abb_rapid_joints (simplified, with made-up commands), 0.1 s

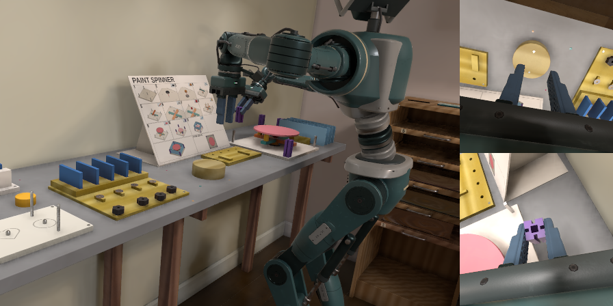R joints 61 40 -63 86 -84 63 -44, 543 -94 125, 14 67 -73, 98 -20 0, 23. L joints 79 99 -75 134 94 -92 36, 280 382 179, 0 0 -100, -1 100 0, 34. Torso joints 390. Base. Camera -394 1340 389, 54 -80 -25, -81 -58 10
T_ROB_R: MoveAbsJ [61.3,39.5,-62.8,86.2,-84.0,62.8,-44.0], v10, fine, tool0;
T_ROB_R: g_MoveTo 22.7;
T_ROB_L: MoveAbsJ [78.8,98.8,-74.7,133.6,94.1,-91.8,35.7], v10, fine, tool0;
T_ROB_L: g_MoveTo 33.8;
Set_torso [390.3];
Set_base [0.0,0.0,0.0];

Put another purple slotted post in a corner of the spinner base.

T_ROB_R: MoveAbsJ [63.0,35.6,-66.0,88.2,-84.3,62.6,-42.9], v300, fine, tool0;
T_ROB_R: g_MoveTo 12.0;
T_ROB_L: MoveAbsJ [78.8,98.8,-74.7,133.6,94.2,-91.9,35.6], v10, fine, tool0;
Set_base [0.0,0.1,0.0];
